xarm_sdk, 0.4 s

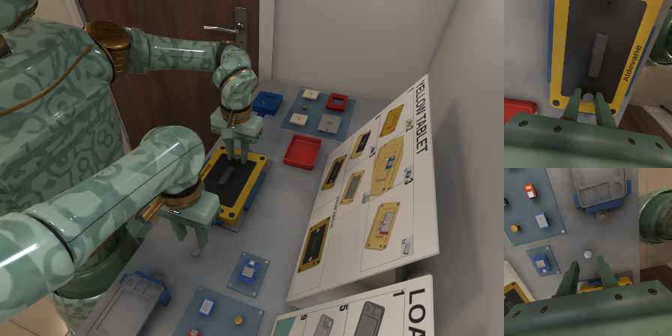R 436 -58 67, 0 0 -100, -100 6 0, 34. L 429 205 42, -2 -1 -100, -100 8 2, 26. Camera 646 -330 565, -23 68 -70, 95 31 -1
right.set_servo_cartesian([435.9, -57.8, 67.0, 179.9, -0.2, -93.6])
right.set_gripper_position(260)
left.set_servo_cartesian([429.0, 205.0, 41.6, 179.1, -0.6, -94.8])
left.set_gripper_position(198)

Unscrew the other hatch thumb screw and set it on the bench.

right.set_servo_cartesian([435.8, -57.8, 66.8, 179.9, -0.2, -93.6])
left.set_servo_cartesian([428.6, 205.3, 42.1, 179.2, -0.3, -75.9])
left.set_gripper_position(67)
